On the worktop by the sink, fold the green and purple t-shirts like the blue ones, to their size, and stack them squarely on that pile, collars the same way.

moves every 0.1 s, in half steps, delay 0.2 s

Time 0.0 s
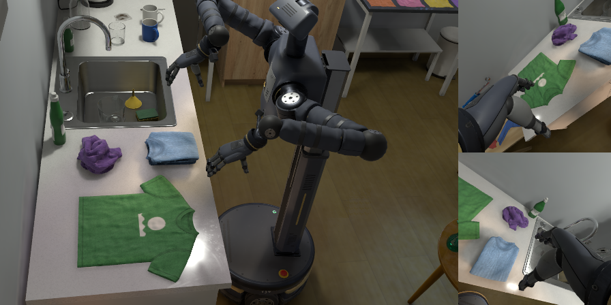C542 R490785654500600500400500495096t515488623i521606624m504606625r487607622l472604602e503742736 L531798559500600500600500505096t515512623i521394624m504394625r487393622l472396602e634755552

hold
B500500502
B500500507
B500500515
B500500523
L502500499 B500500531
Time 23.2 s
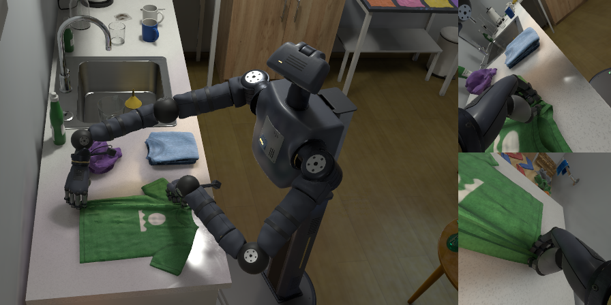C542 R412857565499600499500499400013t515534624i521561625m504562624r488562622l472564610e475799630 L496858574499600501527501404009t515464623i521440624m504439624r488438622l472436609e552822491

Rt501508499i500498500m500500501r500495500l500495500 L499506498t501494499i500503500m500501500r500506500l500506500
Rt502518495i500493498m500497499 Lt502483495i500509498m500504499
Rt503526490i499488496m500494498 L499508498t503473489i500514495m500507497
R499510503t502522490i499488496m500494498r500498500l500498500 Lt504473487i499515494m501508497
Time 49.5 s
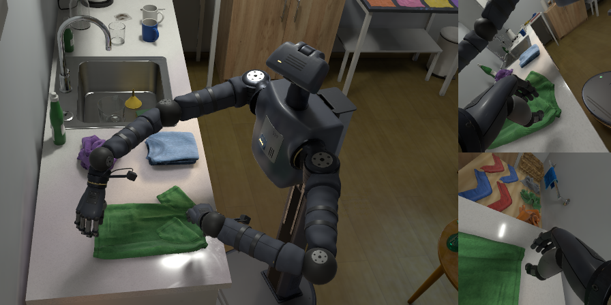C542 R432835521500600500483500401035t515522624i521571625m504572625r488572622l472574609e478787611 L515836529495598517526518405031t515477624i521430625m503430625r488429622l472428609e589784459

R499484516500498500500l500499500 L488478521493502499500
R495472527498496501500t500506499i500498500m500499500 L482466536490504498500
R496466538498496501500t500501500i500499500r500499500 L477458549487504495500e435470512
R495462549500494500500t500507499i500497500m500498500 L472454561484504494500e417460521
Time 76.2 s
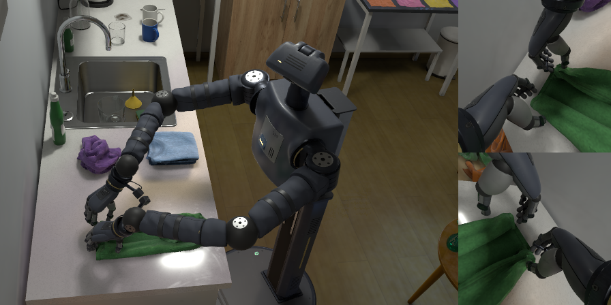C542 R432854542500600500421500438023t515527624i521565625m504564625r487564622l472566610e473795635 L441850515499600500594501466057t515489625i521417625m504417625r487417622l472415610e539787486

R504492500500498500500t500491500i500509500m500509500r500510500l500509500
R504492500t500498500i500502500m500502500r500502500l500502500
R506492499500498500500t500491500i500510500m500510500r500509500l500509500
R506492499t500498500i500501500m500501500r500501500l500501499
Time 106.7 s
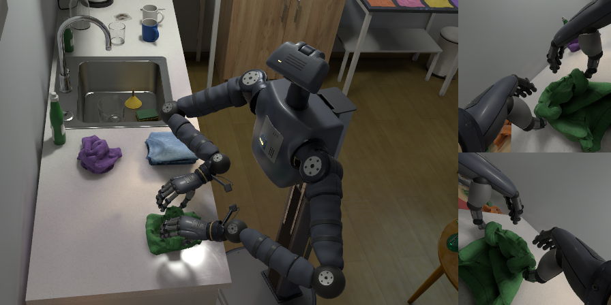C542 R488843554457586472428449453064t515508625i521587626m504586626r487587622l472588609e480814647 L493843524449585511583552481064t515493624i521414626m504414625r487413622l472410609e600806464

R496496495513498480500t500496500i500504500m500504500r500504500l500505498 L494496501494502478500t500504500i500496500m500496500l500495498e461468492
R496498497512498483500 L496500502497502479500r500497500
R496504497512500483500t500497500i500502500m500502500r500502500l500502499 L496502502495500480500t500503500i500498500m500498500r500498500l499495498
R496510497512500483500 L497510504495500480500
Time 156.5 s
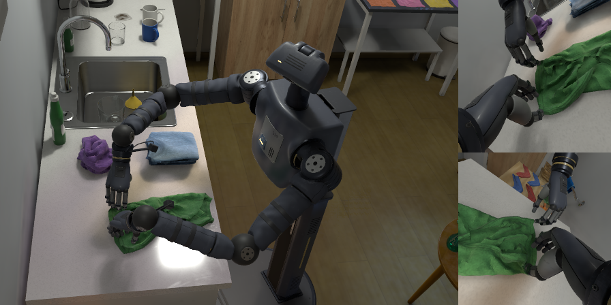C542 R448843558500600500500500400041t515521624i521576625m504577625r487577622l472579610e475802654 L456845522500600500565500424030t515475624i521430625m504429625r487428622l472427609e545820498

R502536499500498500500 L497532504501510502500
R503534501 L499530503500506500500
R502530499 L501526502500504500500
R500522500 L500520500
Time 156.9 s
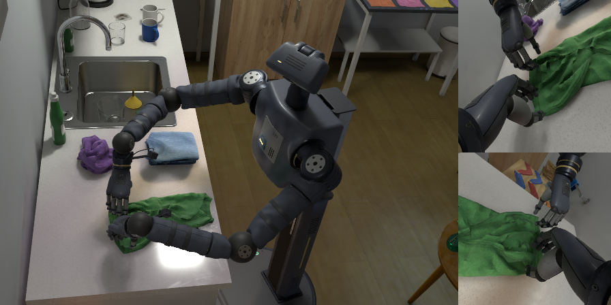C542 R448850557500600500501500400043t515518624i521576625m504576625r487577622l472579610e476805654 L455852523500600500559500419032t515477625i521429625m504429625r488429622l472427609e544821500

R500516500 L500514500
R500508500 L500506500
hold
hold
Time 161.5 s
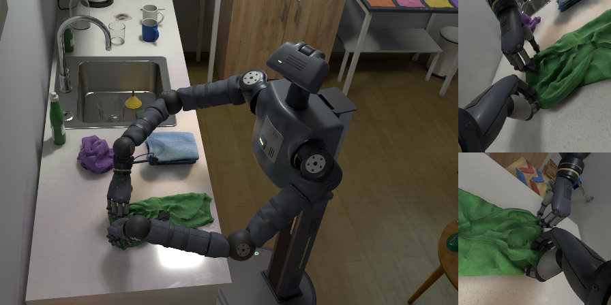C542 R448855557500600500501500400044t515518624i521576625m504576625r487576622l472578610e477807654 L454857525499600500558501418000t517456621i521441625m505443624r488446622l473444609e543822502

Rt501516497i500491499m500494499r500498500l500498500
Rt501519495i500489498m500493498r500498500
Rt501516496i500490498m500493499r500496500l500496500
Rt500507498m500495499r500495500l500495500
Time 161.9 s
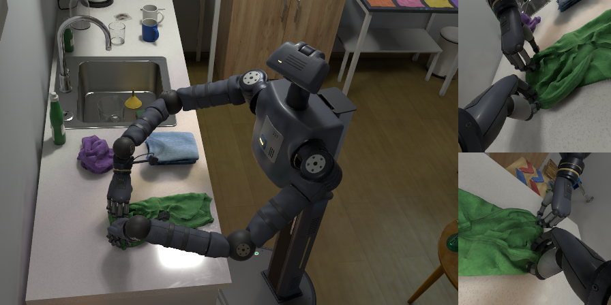C542 R448855557500600500501500400028t516529623i521570625m504573625r487571622l472573610e477807654 L454857525499600500558501418000t517456621i521441625m505443624r488446622l473444609e543822502

Rt500505499i500495499m500495500r500495500l500495500
Ri500496500m500496500r500495500l500495500
Rt500505499i500495500m500496500
Rt500507498i500494499m500496499r500496500l501496500
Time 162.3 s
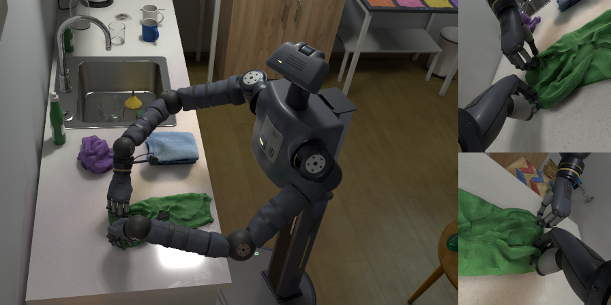C542 R448855557500600500501500400005t517543619i521561623m504565624r487565622l472567610e477807654 L454857525499600500558501418000t517456621i521441625m505443624r488446622l473444609e543822502

Ri499494498m500496499r500497500
Rt501508497i499493497m500496499r500497500l500497500
Ri499492498r500498500
Rt501508497m500497500r500498500l500498500
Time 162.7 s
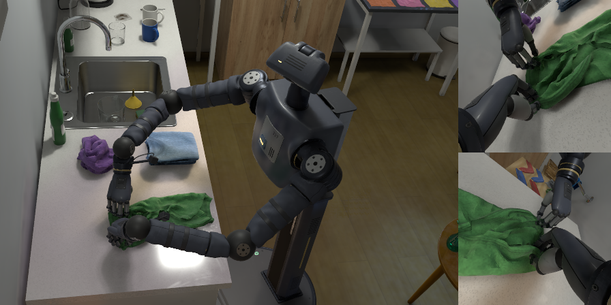C542 R448855557500600500501500400001t516544620i521560624m504560623r487560622l473563610e477807654 L454857525499600500558501418000t517456621i521441625m505443624r488446622l473444609e543822502

Rt501509497
Ri500491497m500496499r500498500l500498500
Rt501510496i500490497r500498500l500498500
Rt501511496m500496499r500498500
Rl500498500
Ri500489497m501495499r500499500
Rt501512495i500488496r500498500l500498500
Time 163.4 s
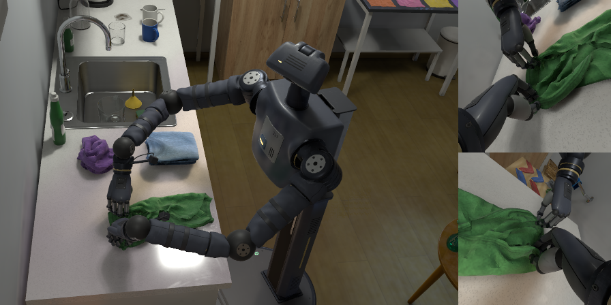C542 R448855557500600500501500400000t516545621i521560625m504558624r487556622l472558610e477807654 L454857525499600500558501418000t517456621i521441625m505443624r488446622l473444609e543822502

Ri499488496
Rm500494498
Rt501513495r500499500
Ri499488496l500499500
R500496500 L500504500
R498488501t501514494i500487495r500499500 L500498500499502498500
R496480502499502498500m500494497l500499500 L500488500499506498500
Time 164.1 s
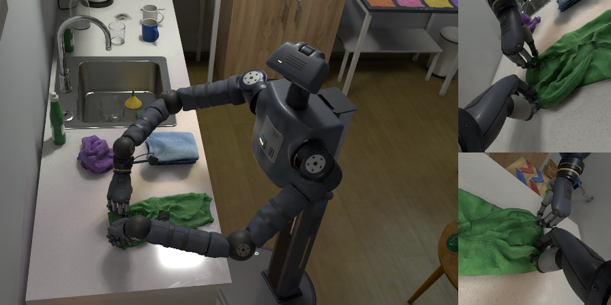C542 R448855557500600500501500400000t516545622i520559626m504557625r487554622l472556610e477807654 L454857525499600500558501418000t517456621i521441625m505443624r488446622l473444609e543822502

R495476504 L500478500500506500500
R495470509i499487495 L499470498500506500500m500504498
R496466511 L499466498500508500500
R495466512 L499464498500508500500
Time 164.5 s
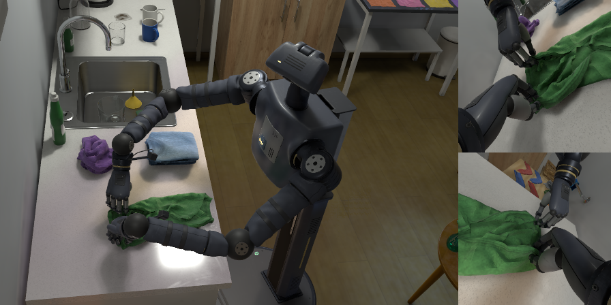C542 R448852558501600500500500400000t516545622i521559626m504557625r487553622l472555610e477806654 L454855525500600500555500417000t517455621i521441625m505443624r488446622l473444609e542820502

R493468512 L498466496499508498500
R492470515 L496466497500508500500
R493472517500498500500 L497468499500506500500
R490474520500496500500 L499470498500506500500
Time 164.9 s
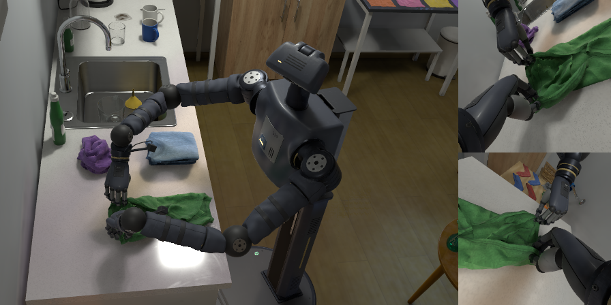C542 R446844561501600500500500400000t516545622i521559626m503557625r487553622l472554610e476803656 L454847524501600500550499413000t517455621i521441625m504443624r488446622l473444609e539816501

R489474523500496500500 L498470496500506500500
R487474524500494500500 L497470495500506500500
R486476527500494500500 L498470496
R486482527500494500500 L496474497500504500500
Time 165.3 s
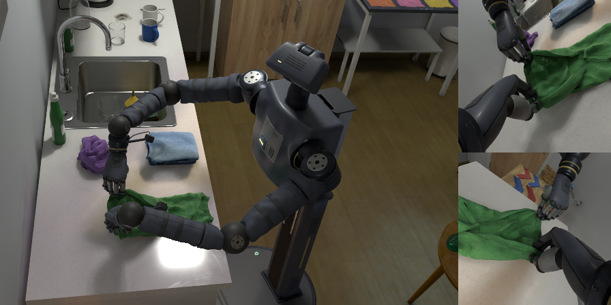C542 R444838565500600500503500400000t516545622i521559626m503557625r487553622l472554610e476801659 L453840523500600500546500411000t517455621i521441625m504443624r488446622l473444609e537812501

R490484525500494500500e500488513 L496478497500504500500
R492488520500494500500e499486512 L499484498
R494492514 L499488498500502500500
hold
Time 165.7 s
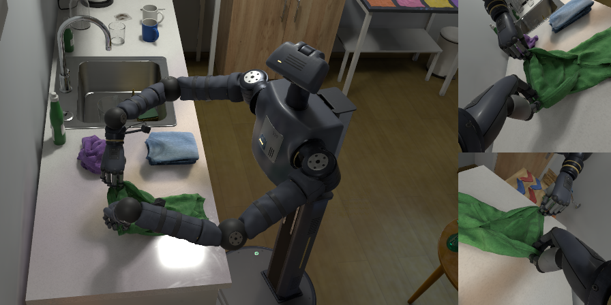C542 R441834571500600499507499400000t516545622i521559626m503557625r487553622l472554610e476798662 L452835523500600500543500410000t517455621i521441625m504443624r488446622l473444609e535809501

hold
R500500500
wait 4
R497504499 L497502499500498500500
R494508496 L495506498500494500500
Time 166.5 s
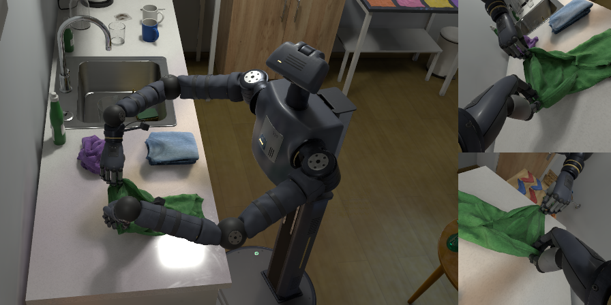C542 R441833572500600500508499400000t516545622i521559626m503557625r487553622l472554610e476797663 L452834523500600500542500409000t517455621i521441625m504443624r488446622l473444609e534808501

R488512495 L490508498500490500500
R485514492501502502500 L486512498500488500500
R481518489 L481516498500486500500
R479520488500504500500 L480518496498484501500
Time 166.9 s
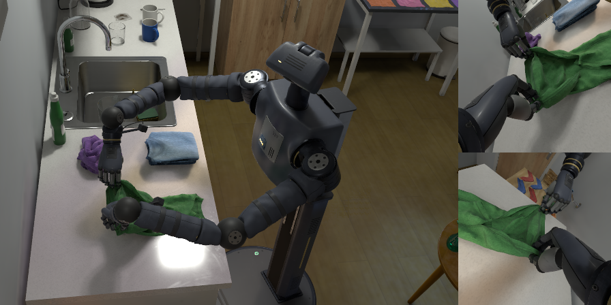C542 R439835571500600500508500400000t516545622i521559626m503557625r487553622l472554610e475798661 L451835522501600500547500412000t517455621i521441625m504443624r488446622l473444609e534808501

R480522485500504500500 L479520497498482501500
R480522485500504500500 L478520500501484502500
R479522484500504500500 L478520500501484502500
R479522484501504502500 L478520500500484500500
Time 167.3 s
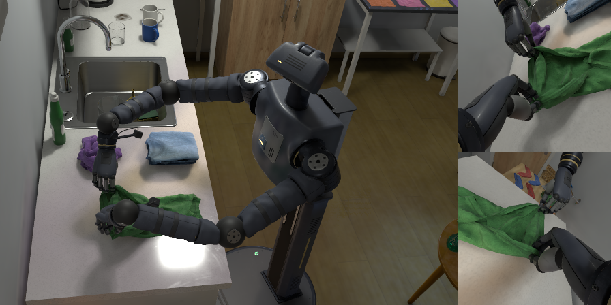C542 R434840568500600500506500400000t516545622i521559626m503557625r487553622l472554610e475799657 L446840522500600500557499418000t517455621i521441625m504443624r488446622l473444609e533808503

R480522483501504502500 L477522502500484500500
R480520483 L474522506500486500500
R482520482500504500500 L476522510500488500500
R486522480 L478520511498488501500
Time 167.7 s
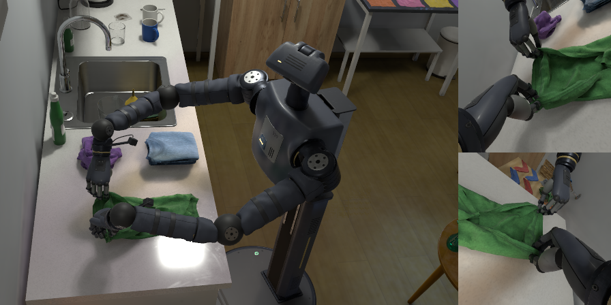C542 R430844565500600500503500400000t516545622i521559626m503557625r487553622l472554610e475800652 L441844522500600500567500425000t517455621i521441625m504443624r488446622l473444609e532809506

R489522478500504500500 L485520514498490501500
R493520477498504501500 L488522517501492502500
R497518479499504503500 L492520520501494502500
R499516480501504502500 L494516519500496500500
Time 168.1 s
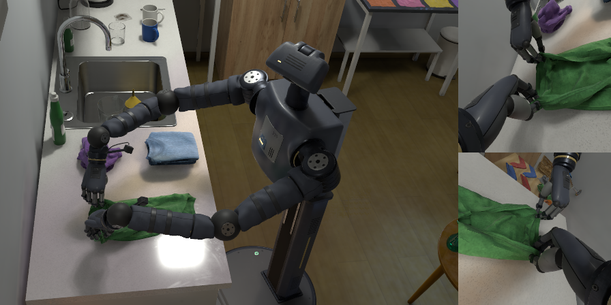C542 R427849560500600500500500400000t516545622i521559626m503557625r487553622l472554610e475802645 L437849525500600500572499431000t517455621i521441625m504443624r488446622l473444609e530808509

R501512484 L496510515498496501500
R503508488500502500500 L498508510
L501504506
hold
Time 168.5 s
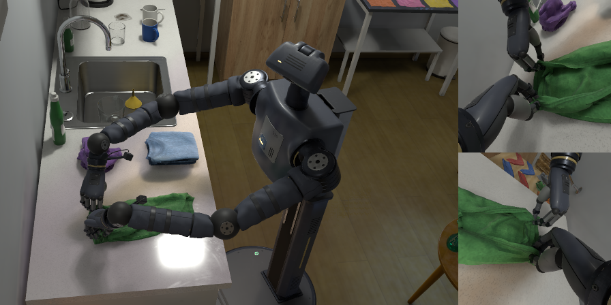C542 R427852556500600500498500400000t516545622i521559626m503557625r487553622l472554610e475803641 L435852528500600499575500433000t517455621i521441625m504443624r488446622l473444609e530810512

hold
hold
R500502500 L500500500502500499500
R499502498
R500504496499500498500
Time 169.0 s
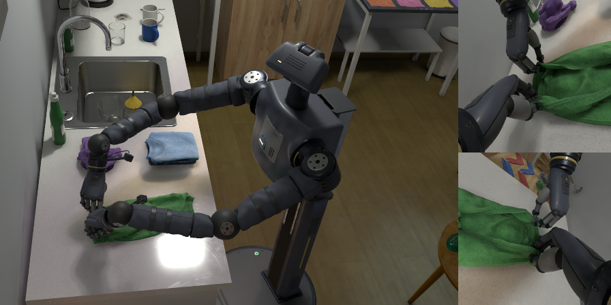C542 R427853556500600500497500400000t516545622i521559626m503557625r487553622l472554610e475803641 L435853529500600499575500434000t517455621i521441625m504443624r488446622l473444609e530810512

R500504496
R502506495
R501506493 L500500500
R501504493
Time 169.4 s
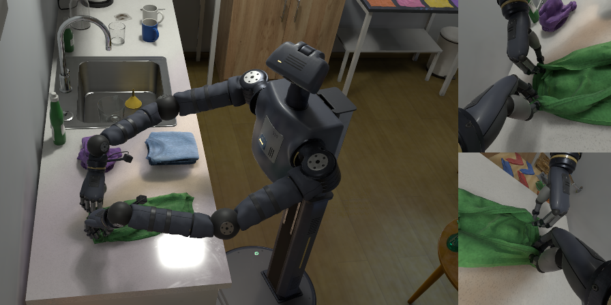C542 R427854556500600500497500400000t516545622i521559626m503557625r487553622l472554610e475804640 L435853529500600500575500434000t517455621i521441625m504443624r488446622l473444609e530810512

R501504493
R501502493
R503502492
R503500492t501508497i499490497m501496499r500502500l500502500
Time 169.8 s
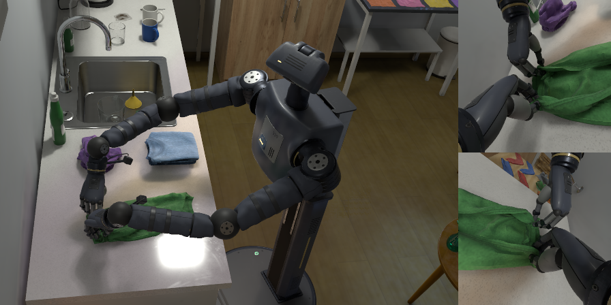C542 R427855554500600500497500400000t516545622i521559626m503557625r487553622l472554610e475804638 L435853529500600500575500434000t517455621i521441625m504443624r488446622l473444609e530810512

R503500492t500496501i500497499m501501500r500506500l500506500
R501498493t499482503i500508500m500510500r500515500l500512500
R501496493t499488503i500502500m500504500r500507500l500506499
R501494493t499483501i500511500m500510500r500510500l500510500
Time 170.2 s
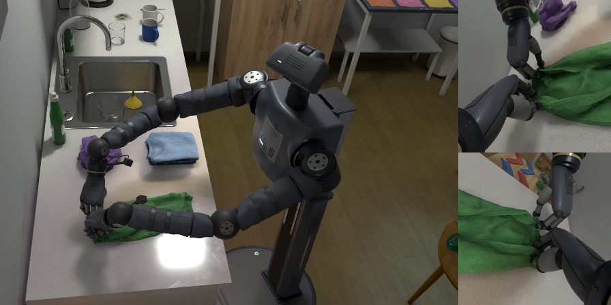C542 R427855552500600500497500400000t516544622i521559626m504558625r487555622l472557610e476804637 L435853529500600500575500434000t517455621i521441625m504443624r488446622l473444609e530810512

R501494497t500495500i500503500m500502500r500502500l500504500
R500492500t500493500i500507500m500507500r500507500l501509500
R500492500t500498500i500502500m500503500r500503500l501504500
R500492500t500496500i500504500m500505500r500505500l500505500
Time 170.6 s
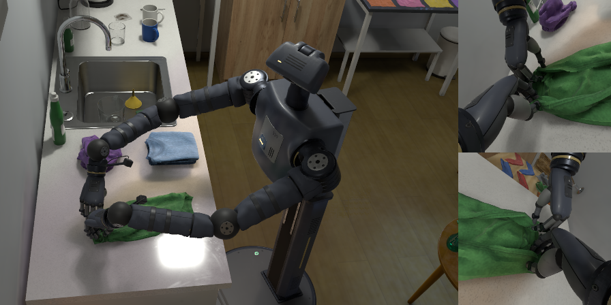C542 R428854551500600500497500400026t515526624i521567625m504567625r487567622l472568610e476804636 L435853529500600500575500434000t517455621i521441625m504443624r488446622l473444609e530810512

R500492500
R501492502i500503500l500502500
R501492502t500498500m500501500r500501500l500502500
R501490502
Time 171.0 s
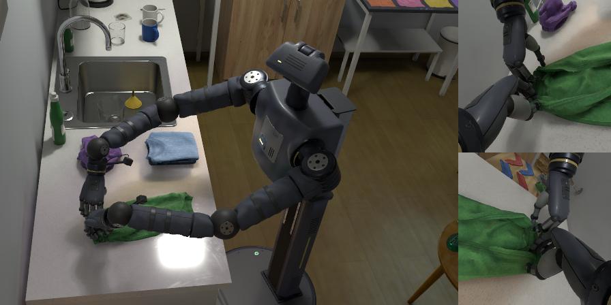C542 R427853551500600500497500400033t515523624i521570625m504571625r487571622l472573610e475803636 L435853529500600500575500434000t517455621i521441625m504443624r488446622l473444609e530810512

R500490500
R500490500
R501490502r500501500
R499490503
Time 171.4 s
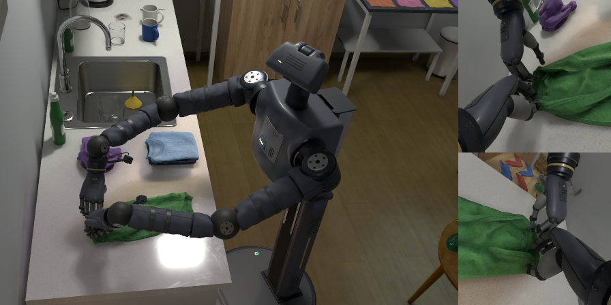C542 R427851551500600500497500400037t515521624i521573625m504573625r487573622l472575610e475802637 L435853529500600500575500434000t517455621i521441625m504443624r488446622l473444609e530810512

R499492503
hold
R500496500
hold
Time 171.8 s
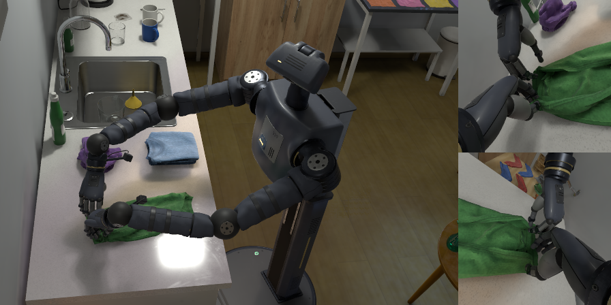C542 R427849552500600500497500400037t515521624i521573625m504573625r487574622l472576610e475801637 L435853529500600500575500434000t517455621i521441625m504443624r488446622l473444609e530810512

hold
hold
R502496508
R503490516e497494521
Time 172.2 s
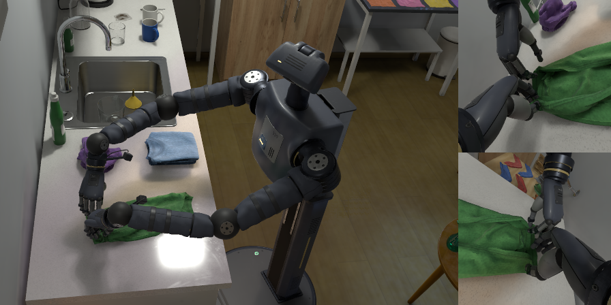C542 R427848552500600500497500400037t515521624i521573625m504573625r487574622l472576610e475801637 L435853529500600500575500434000t517455621i521441625m504443624r488446622l473444609e530810512

R503482525498502501500e494490534
R504476531
R508474539500502500500
R509472542500504500500
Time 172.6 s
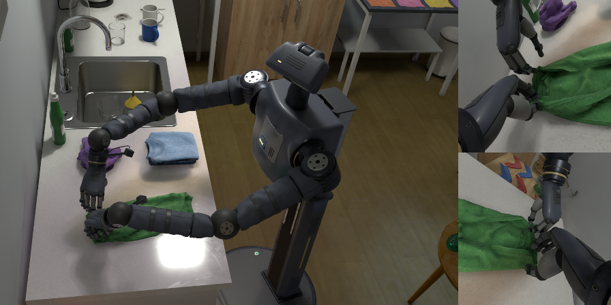C542 R428846555500600500497500400037t515521624i521573625m504573625r487574622l472576610e474800641 L435853529500600500575500434000t517455621i521441625m504443624r488446622l473444609e530810512

R513470545500504500500
R516470546500504500500t500501500i500499500r500498500l500498500
R519472544502506499500t501506499i500497499m500498499 L499498503500502500500
R522474545501506497500t500503500i500496500m500497500r500496500l500498500 L499498507500504500500
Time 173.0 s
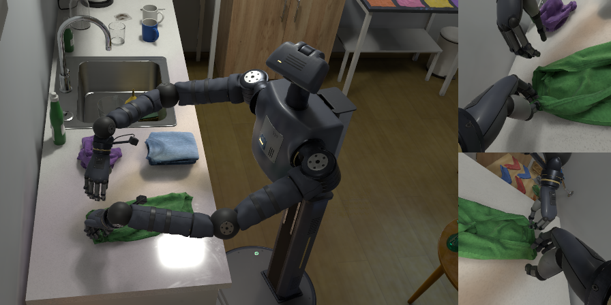C542 R430839565499600499494499400037t515521624i521573625m504573625r487574622l472575610e474799652 L435853529500600500575500434000t517455621i521441625m504443624r488446622l473444609e530810512

R526474543499508498500t500503500i500498500m500499500r500496500l500496500 L497500512500506500500
R530476543500510500500t500508498i500495499m500498499r500495500l500494500 L496502515500508500500
R533478540500510500500t500503500i500495500m500495500r500495500 L496502515500508500500
R535480536500512500500t500506501i500492501m500492501r500494500l500494500 L495502513500508500500e492484506
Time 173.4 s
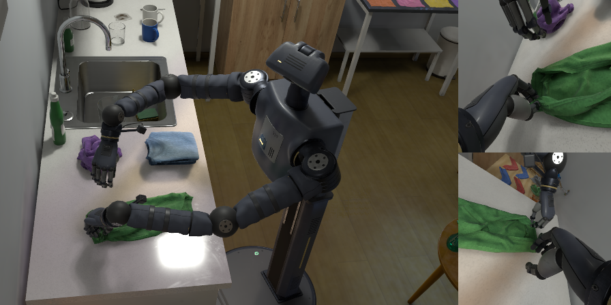C542 R435834574500600499488499401030t515525624i521569625m504571625r487569622l472572610e476797664 L435853531500600500572500431000t517455621i521441625m504443624r488446622l473444609e529809513

R539484530500516500500t500499501i500501501m500501501r500498500l500498500 L495504513500508500500e492482506
R544488525502518499500t501509498i500496499m500499499r500496500l501496500 L496504511500508500500e493484508
R542490522501516497500t500504500i500493500m500494500r500494500l501494500 L499508512500506500500e492490506
R538494519499516498500i500495500m500495500 L498508510500506500500e493488508
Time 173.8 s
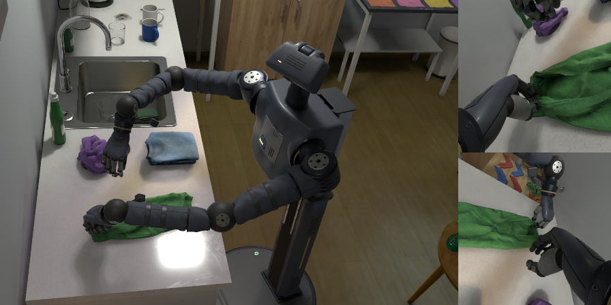C542 R443830581499600499478499402021t515530624i521564626m504567625r487564622l472566610e479795675 L434853534500600500568500427000t517455621i521441625m504443624r488446622l473444609e527806515

R530496512500514500500t499500501i500495500m500496500r500494500l500494500 L497506508500506500500e493486508
R521496507500510500500t499503501i500494500m500495500r500494500l500494500
R511498504t500504500r500494500l500494500 L498502501
Rt500505500i500494500m500495500
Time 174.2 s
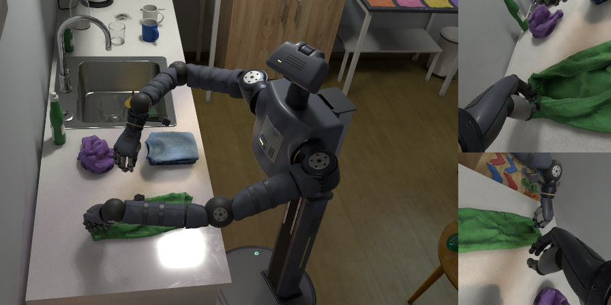C542 R450828585500600499468499405011t515534624i521558626m504561625r487557622l473559610e483794682 L433855536500600500565500424000t517455621i521441625m504443624r488446622l473444609e525803517

Rt500506500m500495500
Rt500505500m500495500
R502500499t500503499i500498499m500499500l500499500
Rt501509497i499495498m500498499 Lt500492497i499509497m500503499r500499500l500499500
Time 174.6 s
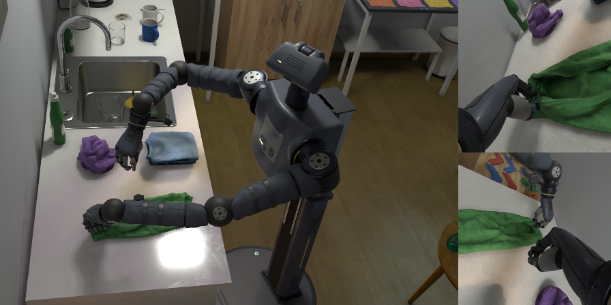C542 R451828585500600499466499406000t515540625i521552626m504554626r487552622l473554610e483794683 L433855536500600500565500424000t517455621i521441625m504443624r488446622l473444609e524802518

Rt501509497i499494498 L501502497t499505501i499502499m500497500r500494500l500494500
Rt501505499i500497499m500499500 L501502497501500502500t498515503i500494500m500492501r500488500l498489500
L502500495t498514503i500496500m500494501r500492500l500493500e504498485
L502496495t499520502i500488500m500489501r500490500l500491500
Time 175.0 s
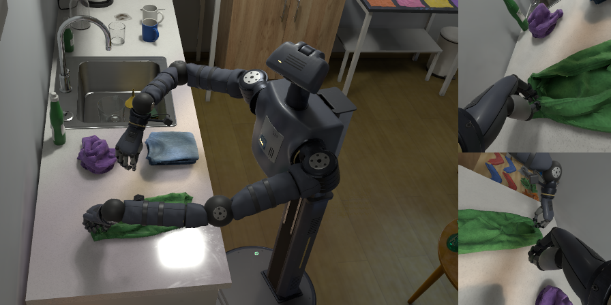C542 R452828585500600499466499406000t514543624i521552626m504552625r487552622l473553610e483794683 L433855536500600500565500424001t516458622i521441625m504442624r488443622l472441609e525802518

Rt501504499 L500492496t500512501i500496500m500497500r500497500l501496500
Rt501504499i500500499 L502494499t500514500i500493500m500493500r500493500l500492500
Rt501503499 L502494499t500503500i500497500m500497500r500496500l500495500
L502494499i500496500m500495500r500495500l500495500e500494491
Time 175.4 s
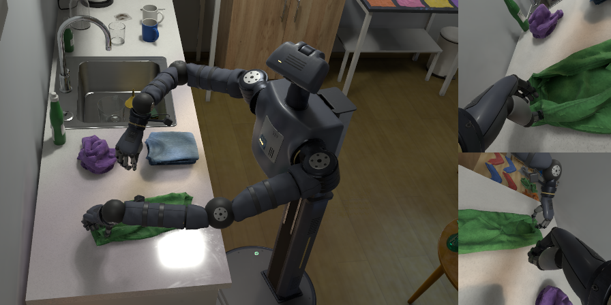C542 R452828585500600499466499406000t514541625i521550625m504552625r487552622l473553610e483794683 L433854535500600501565501424030t515477625i521432625m504432625r488433622l472431609e525802515

L500492500t500499500i500497500r500497500l500497500
L499492498
L502492499m500499500r500498500l500498500
L502492499
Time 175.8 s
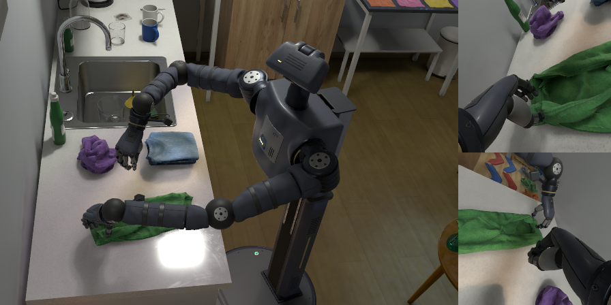C542 R452828585500600499466499406000t514540625i521549625m504552625r487552622l473553610e483794683 L433853534500600501565501424037t515480624i521427625m504427625r488427622l472425609e525801514

L502492499i500499500m500499500
Ri500501500 L500492500
L500492500
L500492500
